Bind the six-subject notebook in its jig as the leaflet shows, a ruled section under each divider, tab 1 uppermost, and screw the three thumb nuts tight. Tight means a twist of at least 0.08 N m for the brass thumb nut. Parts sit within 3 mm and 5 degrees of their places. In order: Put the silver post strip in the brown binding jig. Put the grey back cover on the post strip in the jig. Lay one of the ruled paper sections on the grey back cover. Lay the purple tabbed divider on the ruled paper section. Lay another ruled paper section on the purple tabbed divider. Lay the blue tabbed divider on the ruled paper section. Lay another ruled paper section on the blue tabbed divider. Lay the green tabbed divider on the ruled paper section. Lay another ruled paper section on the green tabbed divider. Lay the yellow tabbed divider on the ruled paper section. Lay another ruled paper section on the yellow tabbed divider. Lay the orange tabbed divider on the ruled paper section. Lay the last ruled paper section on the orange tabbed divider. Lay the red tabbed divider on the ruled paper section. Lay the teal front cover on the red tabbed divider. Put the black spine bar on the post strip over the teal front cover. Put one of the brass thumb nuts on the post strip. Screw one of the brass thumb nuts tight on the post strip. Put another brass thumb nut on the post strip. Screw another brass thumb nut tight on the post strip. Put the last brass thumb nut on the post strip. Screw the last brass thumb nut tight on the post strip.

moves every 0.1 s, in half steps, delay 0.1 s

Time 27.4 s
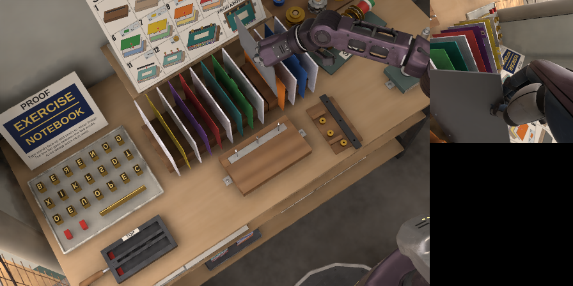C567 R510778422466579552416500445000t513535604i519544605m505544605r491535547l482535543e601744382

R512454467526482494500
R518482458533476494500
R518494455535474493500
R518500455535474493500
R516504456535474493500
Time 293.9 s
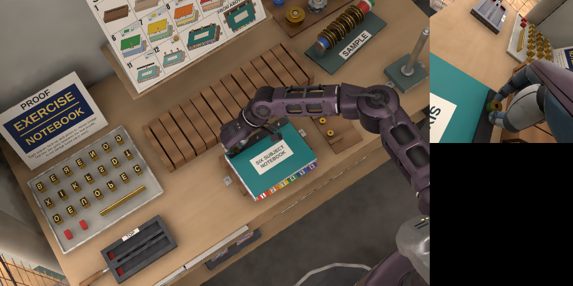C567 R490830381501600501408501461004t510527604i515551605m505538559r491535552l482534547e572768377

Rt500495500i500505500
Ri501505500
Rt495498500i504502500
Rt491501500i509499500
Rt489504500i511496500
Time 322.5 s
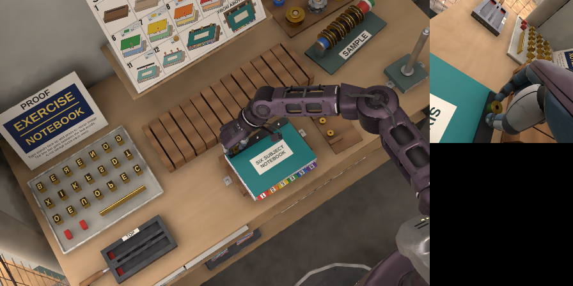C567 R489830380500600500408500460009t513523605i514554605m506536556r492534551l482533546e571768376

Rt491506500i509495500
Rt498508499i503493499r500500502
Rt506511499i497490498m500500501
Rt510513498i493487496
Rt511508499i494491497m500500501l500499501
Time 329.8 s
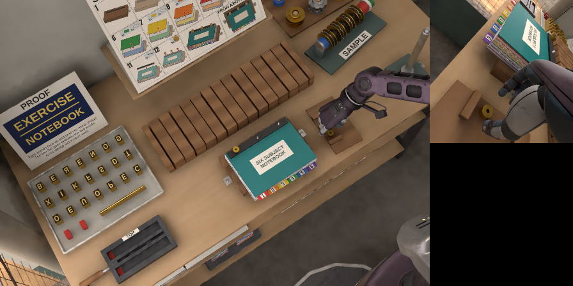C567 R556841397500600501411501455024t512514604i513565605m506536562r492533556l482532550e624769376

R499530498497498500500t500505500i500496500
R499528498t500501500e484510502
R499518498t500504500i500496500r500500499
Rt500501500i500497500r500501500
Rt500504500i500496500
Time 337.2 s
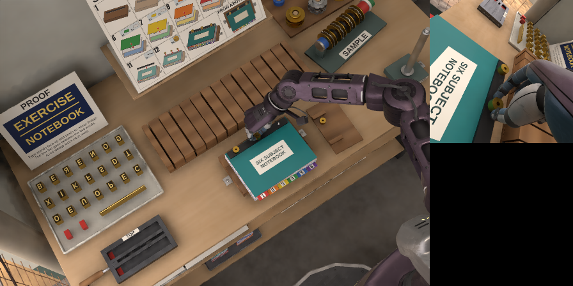C567 R505830390499600499408498461002t509531605i516554605m506537558r492534552l482533547e586768380

hold
Rt503500499i499502500
Rt502497499i499505500
Rt501496499i499505500
Rt497497500i502503500
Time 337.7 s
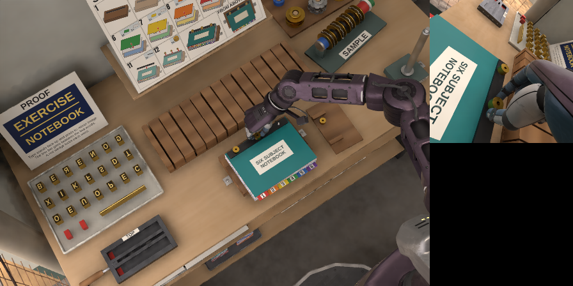C567 R505830390499600499408498461006t515529604i512558605m506537558r492534552l482533547e586768380

Rt491500500i508500500
Rt487504500i512496500
Rt488506500i511494500
Rt496508500i505493499
Rt504510499i498490498
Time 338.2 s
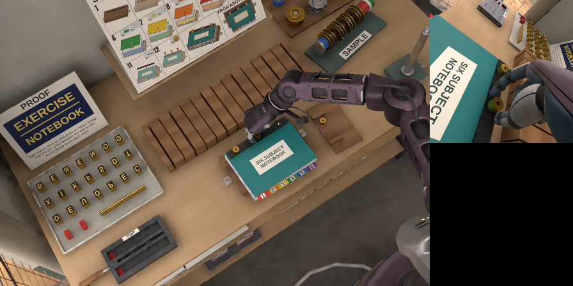C567 R505830390499600499408498461003t501530604i525555605m506537558r492534552l482533547e586768380

Rt510513498i494488497
Rt511508499r500500501
hold
Rt510508498i496492497
Rt510509496i495491496
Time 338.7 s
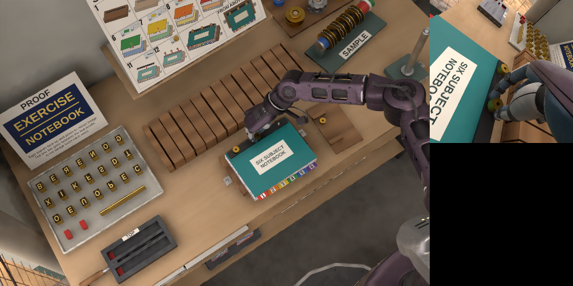C567 R505829390499600499408498461000t505534605i522552605m506537558r492534553l482533547e586768380

Rt511510496
Rt511511495i496490496
Ri496489496
Rt510513495
Ri498487496
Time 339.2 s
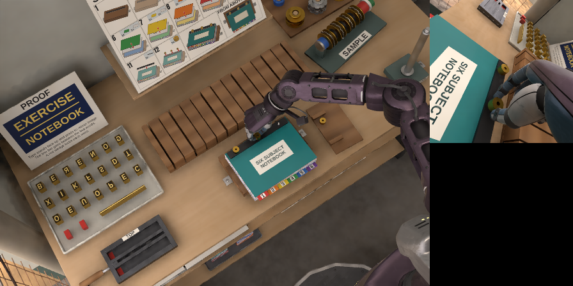C567 R505830390499600499408498461002t509531604i517554605m506537558r492534553l482533547e586768380

Rt504500499i498501500
Rt503498499i499503500
Rt502496499i499505500
Rt499497500i500504500
Rt493499500i505502500
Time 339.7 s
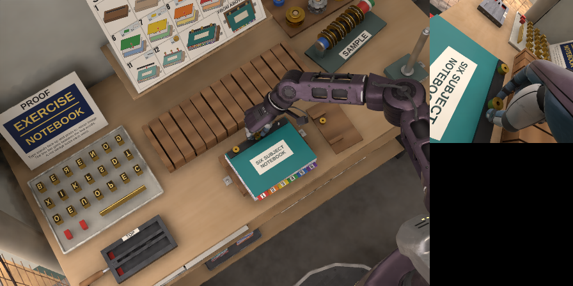C567 R505830390499600499408498461008t515528604i512559605m506537558r492534553l482533547e586768380

Rt488502500i511498500
Rt487506500i512494500
Rt493507500i508493500
Rt501509500i500491499
Rt508512498i495488497
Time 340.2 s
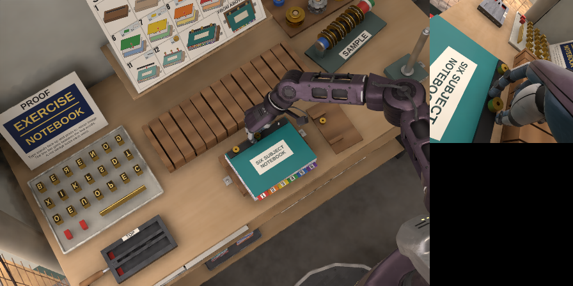C567 R505830390499600499408498461001t501532604i525554605m506537558r492534553l482533547e586768380

Rt511513497i494488496
Rt511508498i495491497
Ri496492497
Rt511508498i496491497
Rt510509496i496490496
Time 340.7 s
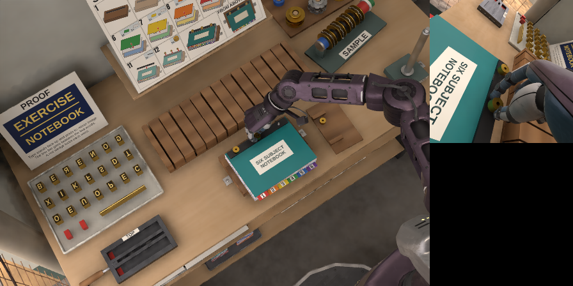C567 R505829390499600499408498461000t506534605i521553605m506537558r492534553l482533547e586768380

Rt510511496i495489496
Rt510512495
Ri496488496
Rt508514494
hold
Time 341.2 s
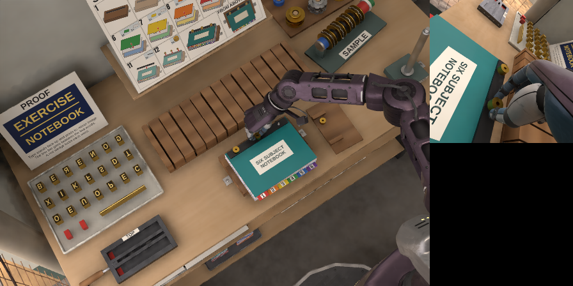C567 R505830390499600499408498461002t512531605i514555605m506537558r492534553l482533547e586768380

Rt502499499i499502500
Rt501496500i499505500
Rt500496500
Rt496497500i503503500
Rt490501500i509500500
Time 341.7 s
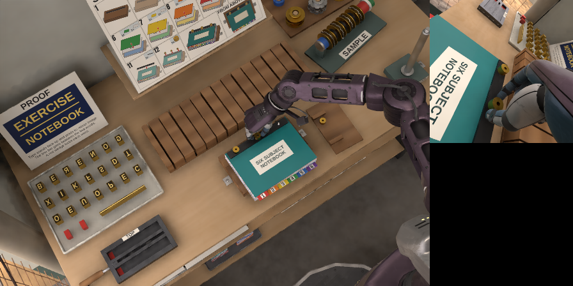C567 R505830390499600499408498461008t514528605i512559605m506537558r492534553l482533547e586768380

Rt487504500i512496500
Rt490507500i510494500
Rt497508499i503492499
Rt506511498i497489497
Rt510513497i494487496
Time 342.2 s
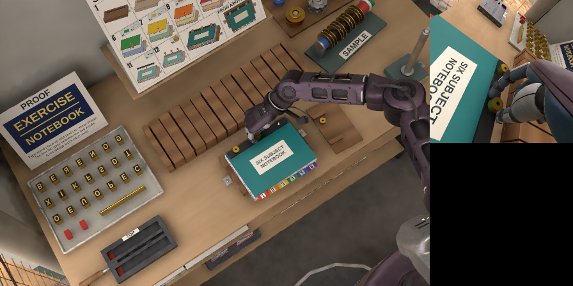C567 R505830390499600499408498461000t502534604i524552605m506537558r492534553l482533547e586768380

Rt511508499i495491498
hold
Rt510508498i496492497
R500500497t511509497i496491496
Rt511510496i496490496
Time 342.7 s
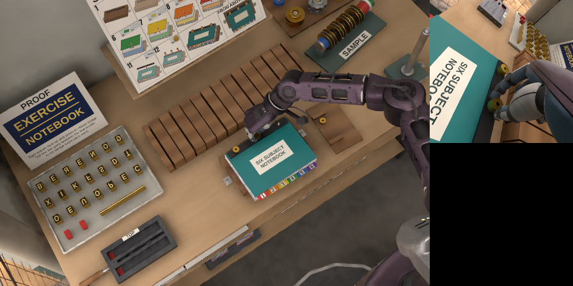C567 R505829390499600499408498461000t505534605i521552605m506537558r492534553l482533547e586768380

Rt511511495i496489496
Ri496489496
Rt510513495
hold
Rt505500500i498501500
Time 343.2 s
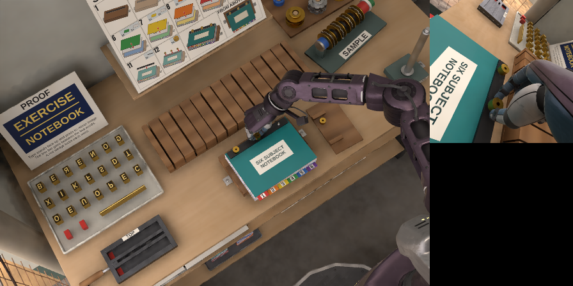C567 R505830390499600499408498461003t511530605i514555605m506537558r492534553l482533547e586768380

Rt504497499i498504500
Rt503496499i498505500
Rt499497499i501503499
Rt492499500i507501500
Rt487503500i511497500
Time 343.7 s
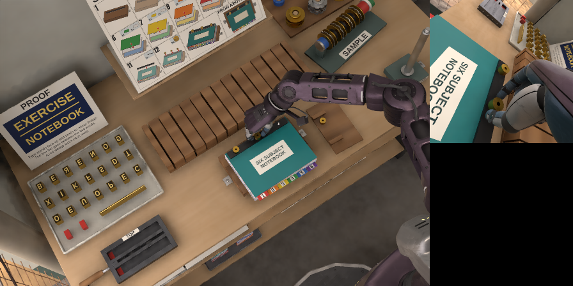C567 R505830390499600499408498461009t514527604i513559605m506537558r492534553l482533547e586768380

Rt487506500i511495500
Rt494508500i506493500
Rt503510499i499491498
Rt510513498i495488497
Rt510512497i494488496
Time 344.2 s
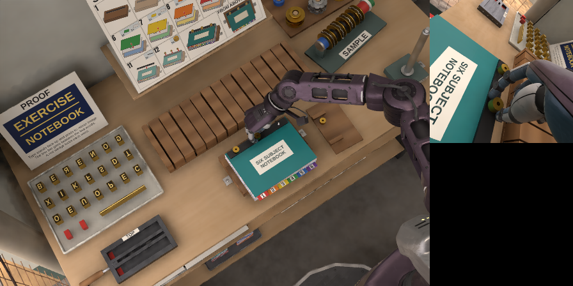C567 R505830390499600499408498461000t502534604i524552605m506537558r492534553l482533547e586768380

Rt511508499i496491498
Rt511508498i496491497
Ri496491496
Rt511510496i495490496
Ri495490496
